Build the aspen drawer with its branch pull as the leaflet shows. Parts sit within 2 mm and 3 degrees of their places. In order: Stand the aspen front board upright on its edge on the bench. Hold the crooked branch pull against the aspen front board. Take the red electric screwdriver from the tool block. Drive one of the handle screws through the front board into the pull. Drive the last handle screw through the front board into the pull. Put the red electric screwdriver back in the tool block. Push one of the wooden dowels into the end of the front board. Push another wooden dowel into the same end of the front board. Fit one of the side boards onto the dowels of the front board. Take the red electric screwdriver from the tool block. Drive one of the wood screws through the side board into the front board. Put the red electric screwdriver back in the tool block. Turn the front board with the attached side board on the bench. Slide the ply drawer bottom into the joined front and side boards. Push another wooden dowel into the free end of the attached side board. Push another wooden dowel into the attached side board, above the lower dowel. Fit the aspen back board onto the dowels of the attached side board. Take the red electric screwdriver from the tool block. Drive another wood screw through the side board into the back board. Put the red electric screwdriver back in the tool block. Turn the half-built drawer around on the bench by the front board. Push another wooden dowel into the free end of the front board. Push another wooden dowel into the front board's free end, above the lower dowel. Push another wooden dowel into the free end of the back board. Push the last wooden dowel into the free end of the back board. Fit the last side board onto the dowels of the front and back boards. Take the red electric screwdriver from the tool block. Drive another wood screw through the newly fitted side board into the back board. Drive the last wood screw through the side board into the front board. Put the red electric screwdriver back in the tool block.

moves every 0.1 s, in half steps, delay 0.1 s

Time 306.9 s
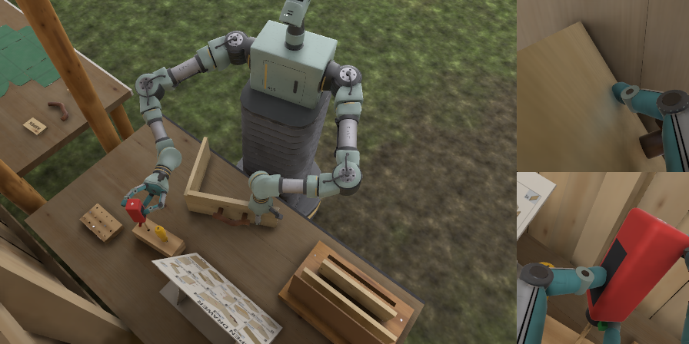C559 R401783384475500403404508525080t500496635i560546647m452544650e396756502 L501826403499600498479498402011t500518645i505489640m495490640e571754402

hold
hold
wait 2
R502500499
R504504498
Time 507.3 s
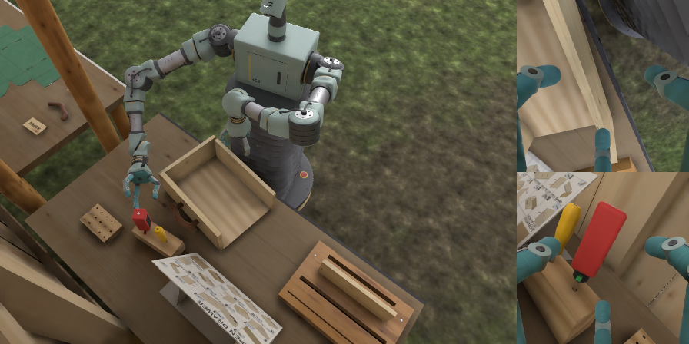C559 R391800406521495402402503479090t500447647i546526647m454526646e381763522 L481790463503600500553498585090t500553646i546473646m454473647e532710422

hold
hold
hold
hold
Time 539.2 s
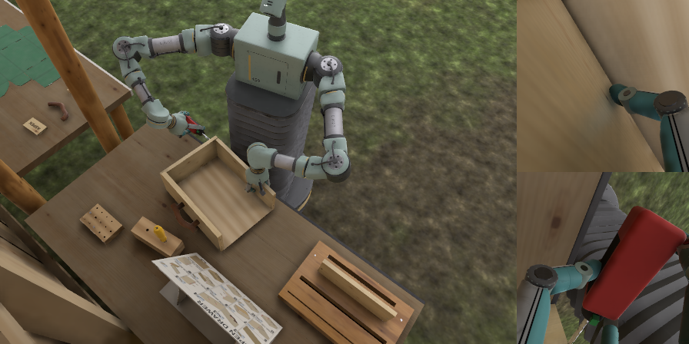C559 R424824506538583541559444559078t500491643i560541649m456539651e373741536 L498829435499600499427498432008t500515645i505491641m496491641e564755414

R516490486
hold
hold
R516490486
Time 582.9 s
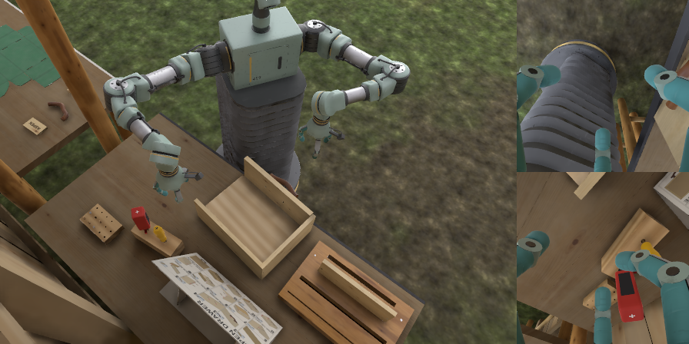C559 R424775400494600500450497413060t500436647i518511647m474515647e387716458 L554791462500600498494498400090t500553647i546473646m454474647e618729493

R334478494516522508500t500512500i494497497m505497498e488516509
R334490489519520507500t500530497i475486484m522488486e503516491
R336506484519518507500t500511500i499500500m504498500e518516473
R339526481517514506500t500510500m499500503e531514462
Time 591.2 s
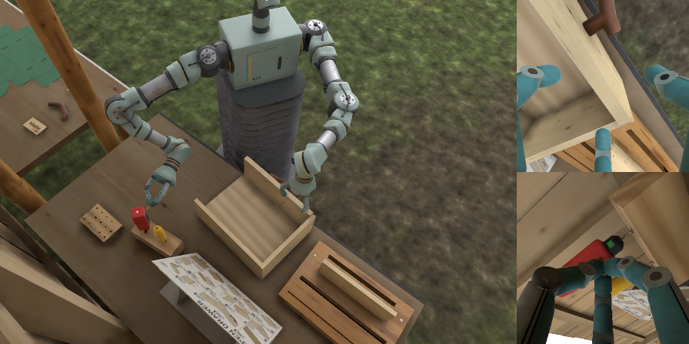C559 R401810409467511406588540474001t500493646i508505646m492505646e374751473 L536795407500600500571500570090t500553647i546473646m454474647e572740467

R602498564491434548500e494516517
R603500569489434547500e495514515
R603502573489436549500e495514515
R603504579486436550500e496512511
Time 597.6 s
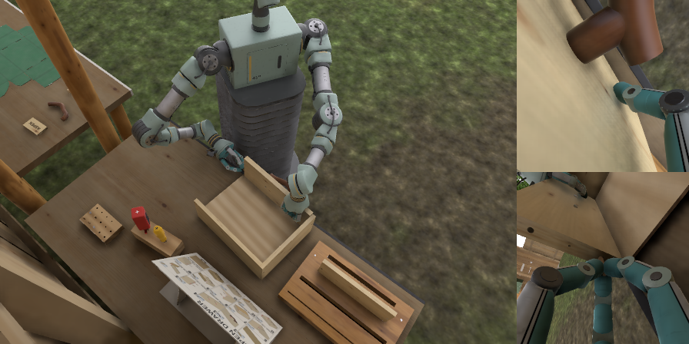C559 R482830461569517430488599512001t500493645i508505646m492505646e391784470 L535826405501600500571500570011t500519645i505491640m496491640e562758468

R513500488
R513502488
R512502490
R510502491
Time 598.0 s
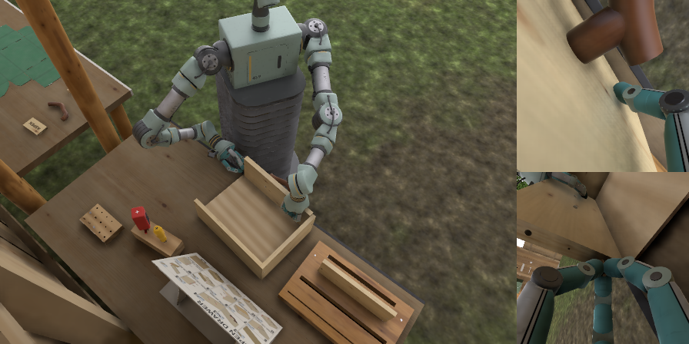C559 R483831460569517430488599512001t500493645i507505646m492505646e392785469 L535826405501600500571500570011t500519645i505491640m496491640e562758468

hold
hold
hold
R503500499
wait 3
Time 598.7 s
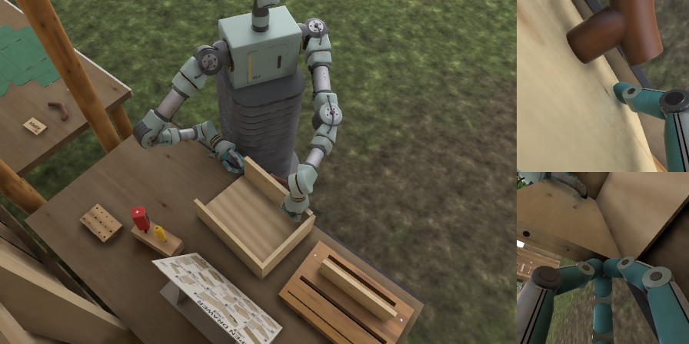C559 R483831459569517430488599511001t500492645i507505645m493505646e392785469 L535826405501600500571500570011t500519645i505491640m496491640e562758468

R503500499i490495494m510494494
hold
Lm532526459
Li468525459m531526459
Ri491495495m510495494 Li469525459
Rt500503499i495498498m505498498
Rt500499500i500501500m499500500 Li468525459
Rt500498500i501501500m498501500
Rt500497500i502501500m497501500 Lm532526459
Ri502501500m498501500
R500498500t500498500
R500498500m499501500 Li467525459m533526459
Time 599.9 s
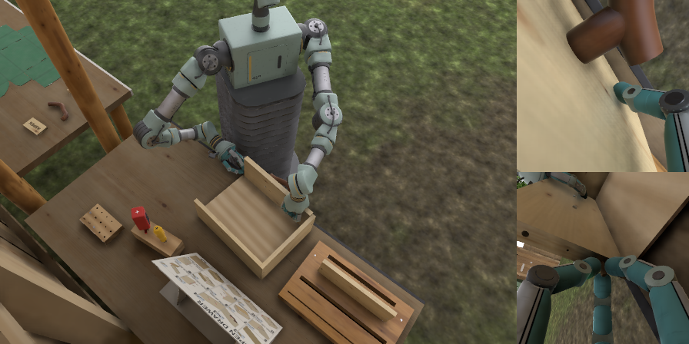C559 R484831459569517430488599512008t500488646i510506646m489506646e392785469 L535826405501600500571500570011t500519645i505491640m496491640e562758468

Rt500498500i501501500m499501500
Ri502501500m498501500
hold
R497500501t500499501
R494500506
R487502512
R483504517
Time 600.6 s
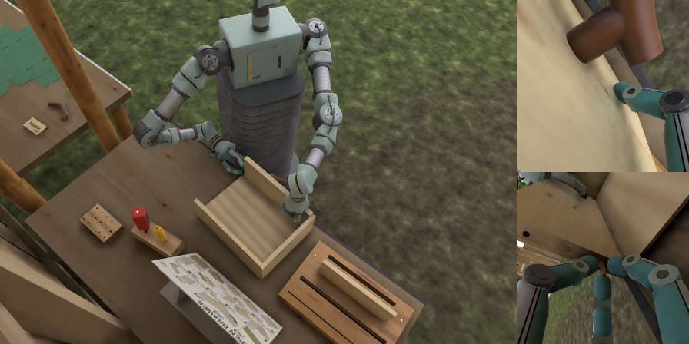C559 R483831459569517430488599512012t500486647i512507646m488507646e392785469 L535826405501600500571500570011t500519645i505491640m496491640e562758468

R483506517
R486506514
R492504510
hold
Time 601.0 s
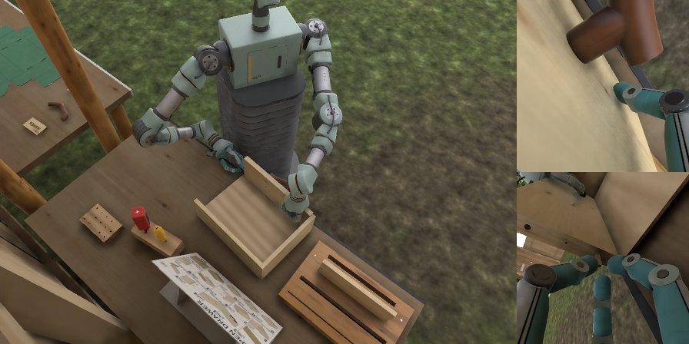C559 R481832462569517430488599512013t500486647i512507646m487507646e390785471 L535826405501600500571500570011t500519645i505491640m496491640e562758468

hold
hold
R500498500
hold
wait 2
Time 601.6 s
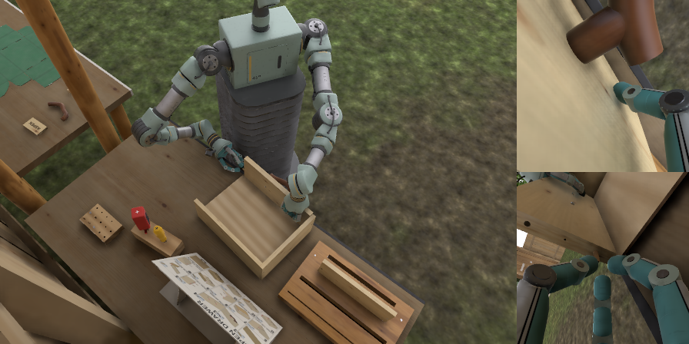C559 R480832463569517430488599512013t500486647i512507646m487507646e390785471 L535826405501600500571500570011t500519645i505491640m496491640e562758468

hold
R503500497
hold
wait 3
Rt500513495i488493495m510494496
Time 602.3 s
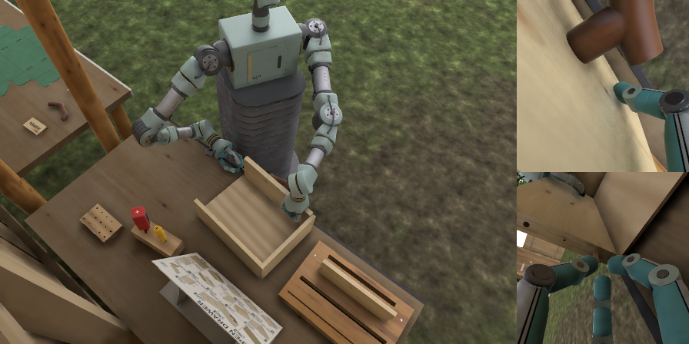C559 R480832462569517430488599512013t500486647i512507646m487507646e390785471 L535826405501600500571500570011t500519645i505491640m496491640e562758468

Rt500523488i481489486m520489486
hold
Rm514492488
hold
hold
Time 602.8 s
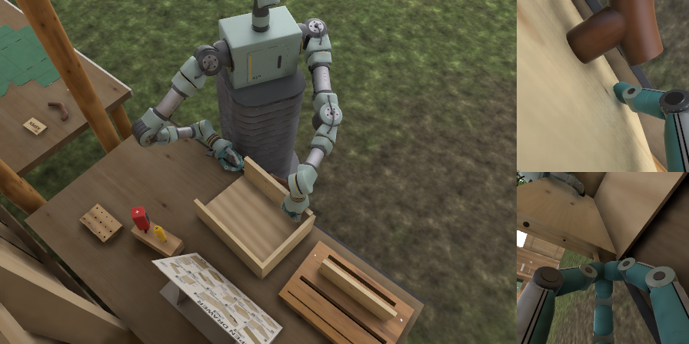C559 R480832462569517430488599512000t500496643i506505642m494505643e390785471 L535826405501600500571500570011t500519645i505491640m496491640e562758468

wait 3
R504500495 L501530504
R510500491
R516500485
R520500480
R523498478
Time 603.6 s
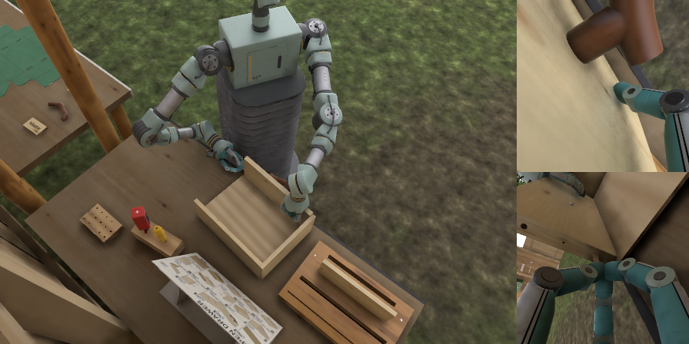C559 R481832461569517430488599512000t500496643i506506642m494505643e391785471 L535826405501600500571500570011t500519645i505491640m496491640e562758468

R526496475
R526496475
R526498475
R523498478
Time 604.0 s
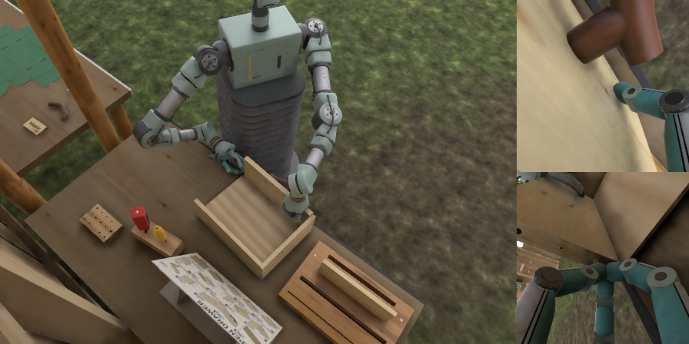C559 R483832459569517430488599512000t500498642i506507642m494506642e392785470 L535826405501600500571500570011t500519645i505491640m496491640e562758468

R520498480
R520496480t500516489
R520496480t500517488
R522494480
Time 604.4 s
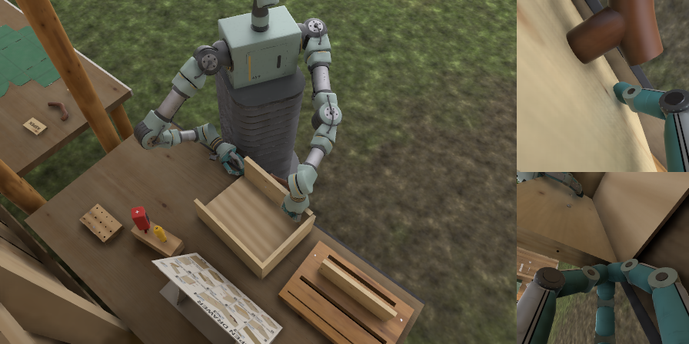C559 R484833458569518430488598512000t500500640i506508642m494508643e393786469 L535826405501600500571500570011t500519645i505491640m496491640e562758468

R522492480
R522492480
R523492478
R523490478
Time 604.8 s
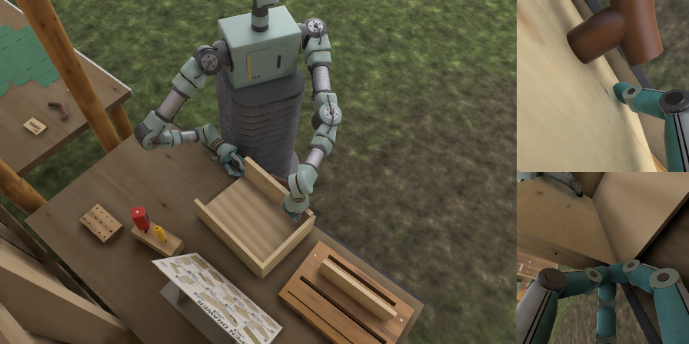C559 R485833457569518430487598513000t500502640i506510642m494509642e393786468 L535826405501600500571500570011t500519645i505491640m496491640e562758468

R523490476
R523490476
R524490475
hold
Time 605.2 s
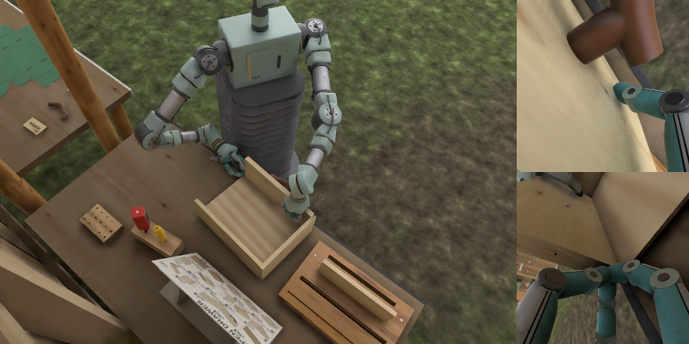C559 R486833457569518430487598513001t500502639i506510642m494509642e394786468 L535826404501600500571500570011t500519645i505491640m496491640e562758468

hold
hold
R507494492498500499500t500495503i507500505m494500505
R510490491t500475509i508501505m493501505
R503490497496502499500t500471509i508502505m493501505 L495530509
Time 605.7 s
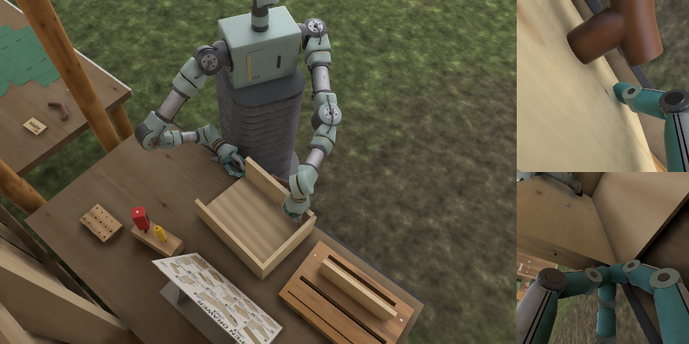C559 R486833456569518430487598513001t500502639i506510642m493510642e394786468 L535826404501600500571499570011t500519645i505491640m496491640e562758468

R496486505t500469509i508502504m493501504
R486482514495502496500t500468510i508502504m492500504
R481482523t500467511i507502503m493499503
R477482528t500467511m497499501
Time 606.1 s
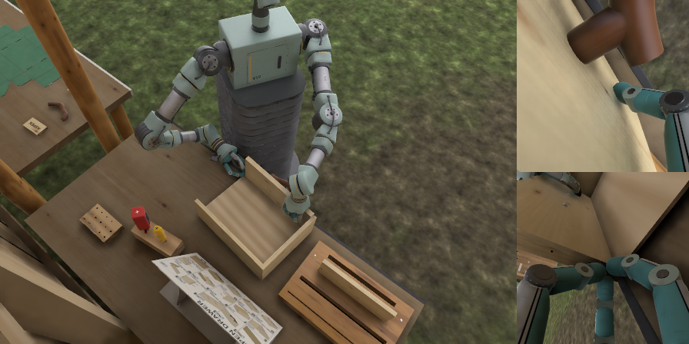C559 R485834457569518430487598512008t500494640i512505645m487510647e393786469 L535826404500600500571500570011t500519645i505491640m496491640e562758468

R479484524497500497500t500469510i503504502m501499499
R486498516t500504500i499501500
Rt500519497i497499499
Rt500520496
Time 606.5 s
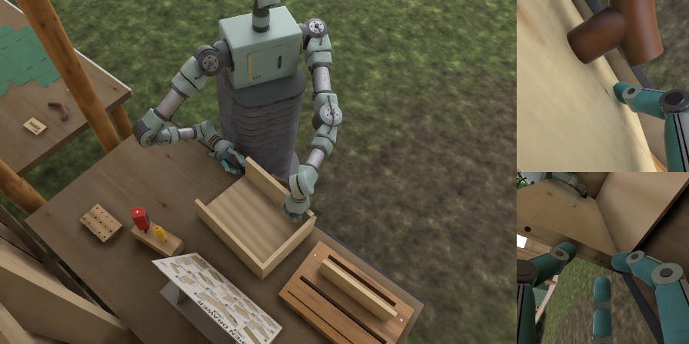C559 R482831461569516429489599511033t500463651i517509648m485508647e390785472 L535826404501600500571500570011t500519645i505491640m496491640e562758468

R499498502t500512497
hold
hold
hold
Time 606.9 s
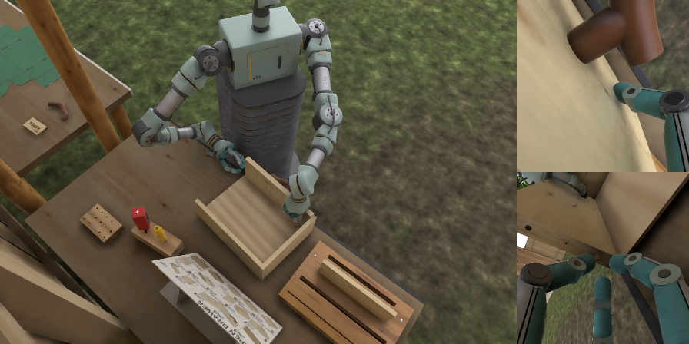C559 R481831461569516429489599511017t500484647i514508647m486508647e390785472 L535826404501600500571500570011t500519645i505491640m496491640e562758468

hold
R494494506 L495526509
R489488513 L497522508
R488488515 L498514506
R492490510 L499506504
L501502504
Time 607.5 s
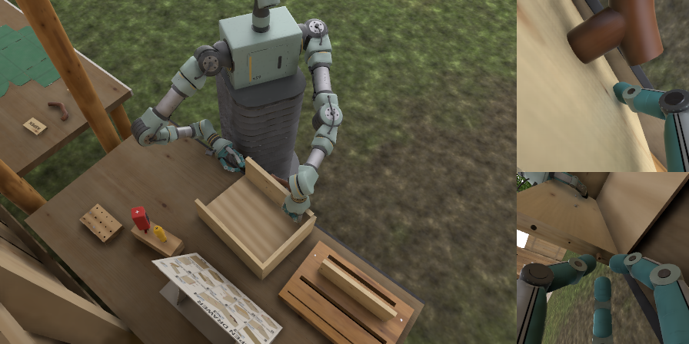C559 R480830462569516429489599511017t500484647i514508647m486508647e389785473 L535826404500600500571499570011t500519645i505491640m496491640e562758468

L501498503
hold
hold
Li467525458
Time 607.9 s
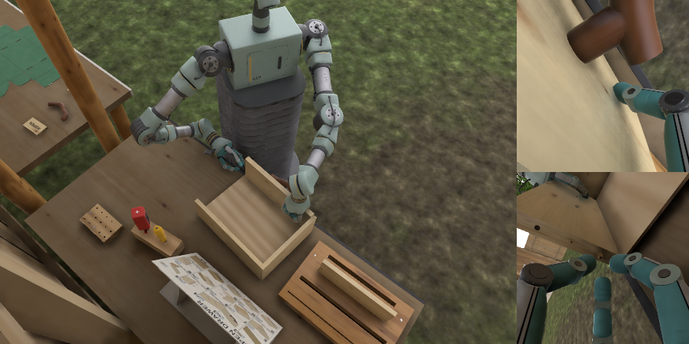C559 R480830463569516429489599511017t500484647i514508647m486508647e388784473 L535826404500600500571499570011t500519645i505491641m496491640e563758468

hold
hold
hold
hold
R501498504
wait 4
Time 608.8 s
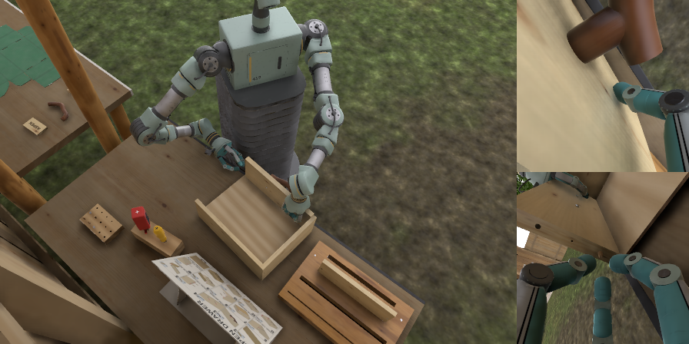C559 R479830463569516429489599511017t500484647i514508647m486508647e388784473 L535826404501600500571499570011t500519645i505491641m496491640e563758468

R493496491 Lt500475486i480516482m520516482
R482494479 Lt500501500i499500500m501500500
R463488455e473448486 L501496503t500502500i501500500m499500500
R446482436e462426487 L501492503t500503500i502499500m498499500
R433476421498500499500e455412490 L501482503500500500500t500502500i502499500m498499500
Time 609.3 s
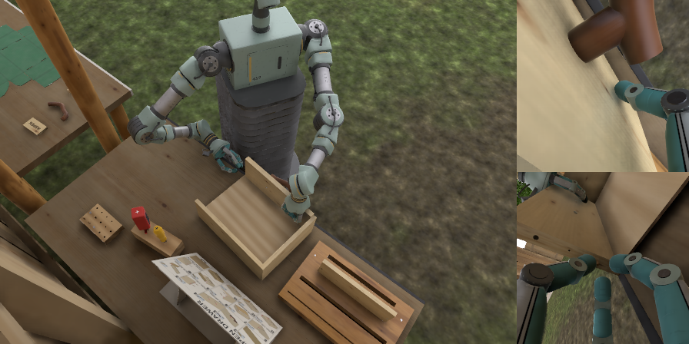C559 R476829459569516429489599511017t500484647i514508647m486508647e387782473 L535826404500600500571500570015t500522646i507490642m494489642e563758468

R422472415 L501468504t500507500i510496502m490496502
R418470415 L501442504t500519501i520492504m479491504
R418468422 L501416504t500525501i528488504m470488504
R431472437 L502390505t500524501i529487503m470487503
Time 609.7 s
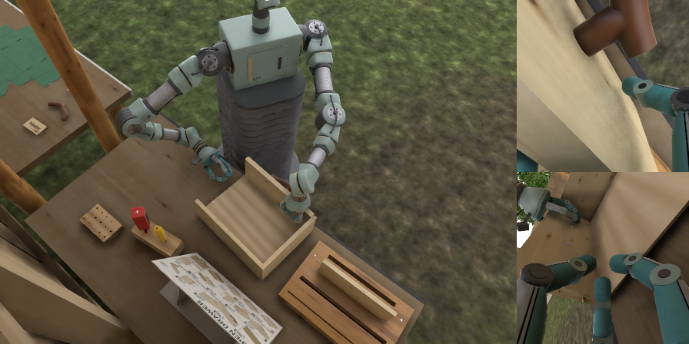C559 R465826446569515429489599510017t500484647i514508647m486508647e380768472 L535821404500600500571499570040t500534646i519485645m481484644e564756468

R447476453 L504374506t500514500i521491501m478491501
R468484471502500501500 L512370508
L525374513i506498500m494498500
R493494495 L551388523
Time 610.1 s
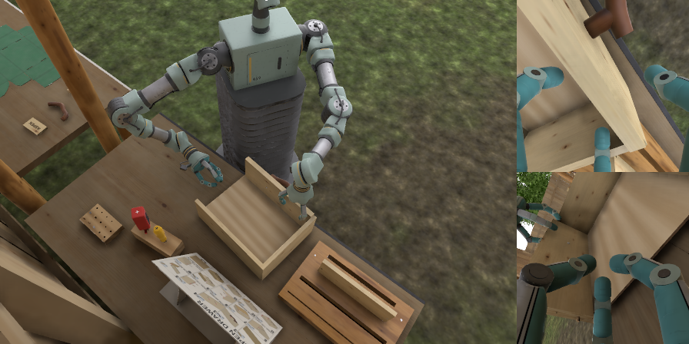C559 R457823439569515429489599511017t500484647i514508647m486508647e374759475 L536804404501600500571500570087t500553647i544474646m456474646e568746467

L570406529
L578428532
L568450529
L546470521
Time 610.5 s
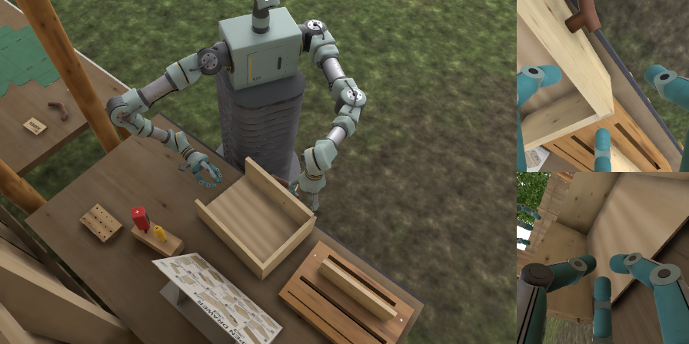C559 R457822439569516430489599511017t500484647i514508647m486508647e374757476 L545790408500600500571500570090t500553647i546474647m454473646e578737469

L523484513
hold
hold
hold
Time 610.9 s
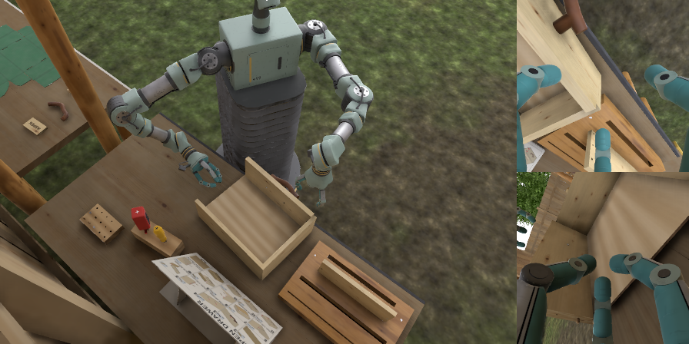C559 R456822439569516429489599511017t500484647i514508647m486508647e373757476 L549788409500600500571500570090t500553647i546474647m454473646e584735471

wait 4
R501496503
hold
hold
B498496500
B492485501
B484471502
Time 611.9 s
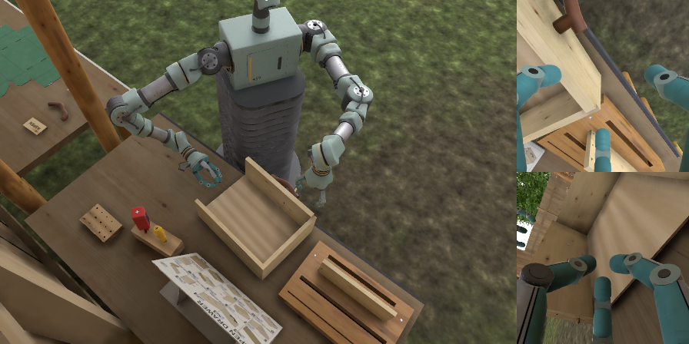C559 R456822439569516429489599511017t500484647i514508647m486508647e373757476 L549788409500600500571500570090t500553647i546474647m454473646e583734471

B478461502
B477460502
B482467501
B490482501
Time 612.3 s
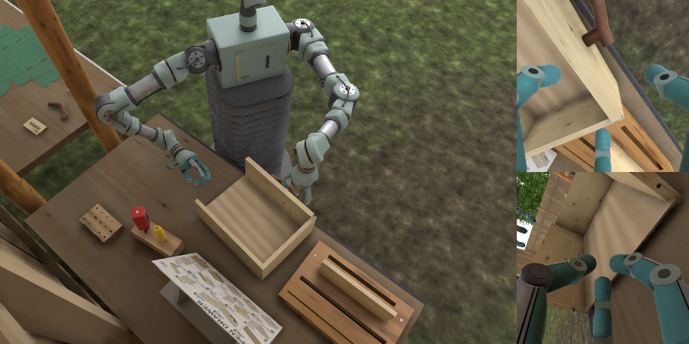C559 R441822441569516430489599511017t500484647i514508647m486508647e358757478 L534787412501600500571499570090t500553647i546474647m454473646e569734474

hold
hold
hold
hold
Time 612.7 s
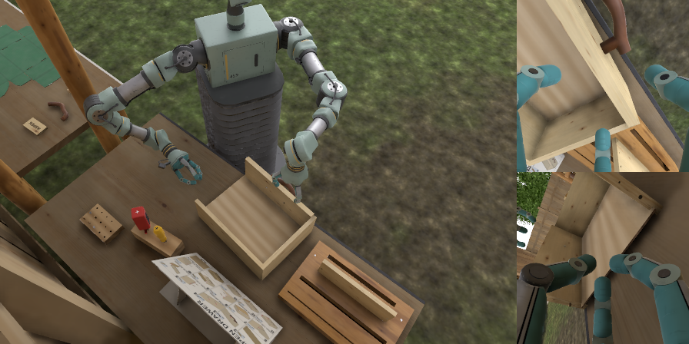C559 R437822441570516430489599511017t500484647i514508647m486508647e354758478 L531788412500600500571499571090t500553647i546474647m454473646e564735475

hold
L487492506
hold
hold
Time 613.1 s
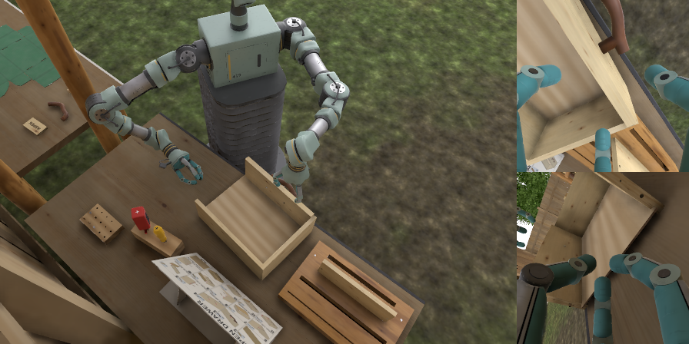C559 R436822442570516430489599511017t500484647i514508647m486508647e354757478 L529787413501600500571499571090t500553647i546474647m454473646e564734474

hold
hold
hold
hold
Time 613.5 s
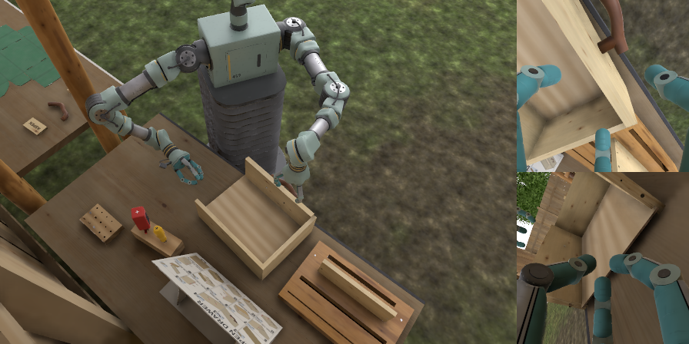C559 R437822441570516430489599511017t500484647i514508647m486508647e354757478 L530788413500600500571500571090t500553647i546474647m454473646e564734475

hold
R495492496500506494500
R487486489501512485500
R473476480502524471500
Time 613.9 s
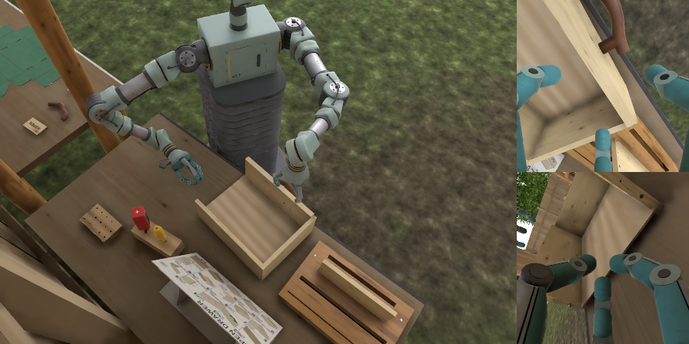C559 R437822441569516430489599511017t500484647i514508647m486508647e354757478 L530787413501600500571499571090t500553647i546474647m454473646e564734474

R459468468502532458500
R448462462502540448500
R439458456502546441500
R435458457501550439500
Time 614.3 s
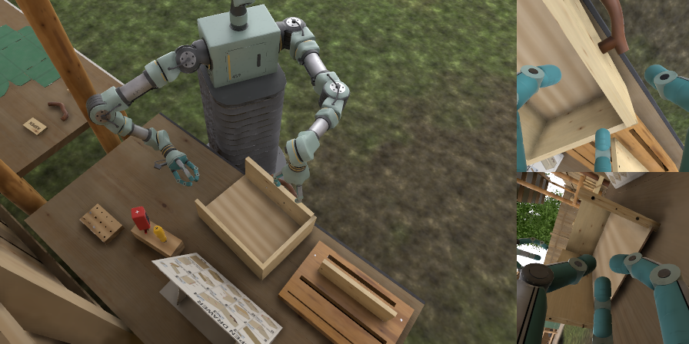C559 R432818437561505421508599513017t500484647i514508647m486508647e354759479 L530787413500600500571499571090t500553647i546474647m454473646e564734475

R431460456501550439500
R428464459503550439500
R423466459503550439500
R421470460503552439500
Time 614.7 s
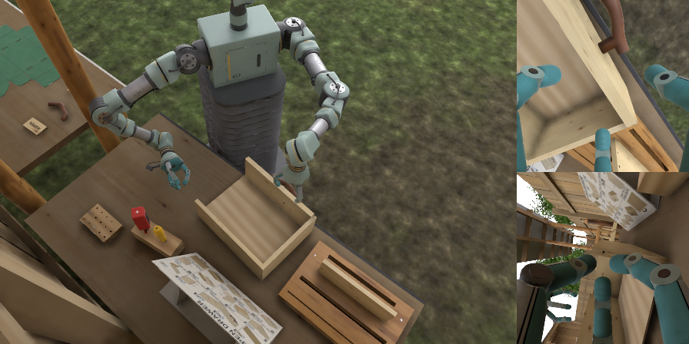C559 R421812429538491408541591508017t500484647i514508647m486508647e355763479 L530787413500600500571499571090t500553647i546474647m454473646e564734475

R418472462503552439500
R418476463503554439500
R415480465503554439500
R414484466503554439500e504510499
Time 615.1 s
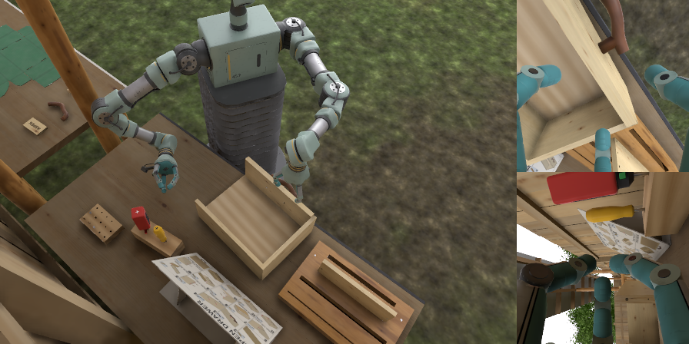C559 R408808423509485402568573495017t500484647i514508647m486508647e355765481 L530787413500600500571499571090t500553647i546474647m454473646e564734475

R412486468502554441500
R412488468502554441500
R411492470502554441500
R410494471502554441500
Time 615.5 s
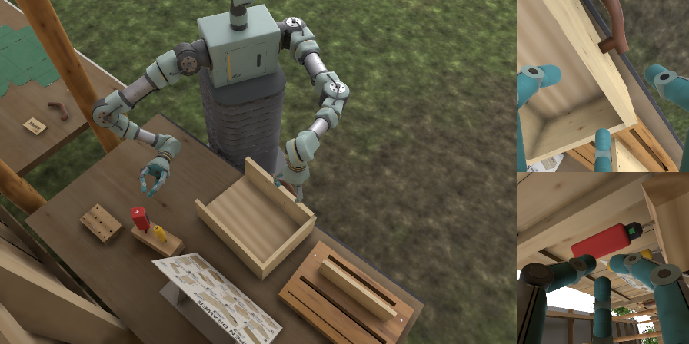C559 R394806417478489403583550475017t500484647i514508647m486508647e355766481 L530787413500600500571499571090t500553647i546474647m454473646e564734475

R412496474502556441500
R412498474502556443500
R415500477502556443500
R416502478502556443500
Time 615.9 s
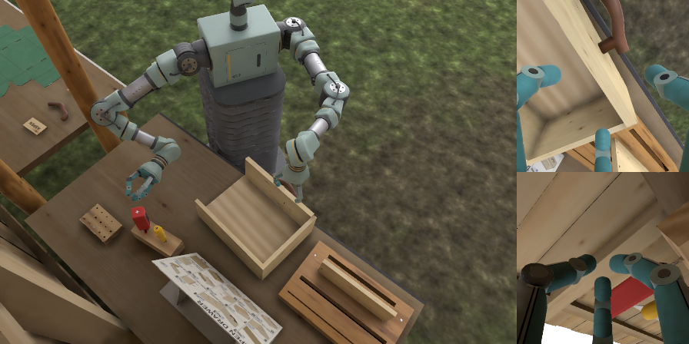C559 R379806413450501413584525452017t500484647i514508647m486508647e354765482 L530787413500600500571499571090t500553647i546474647m454473646e564734475

R420504481500556442500
R423506483500556442500e501478485
R427506484500556442500e502474482
R433506486498556442500
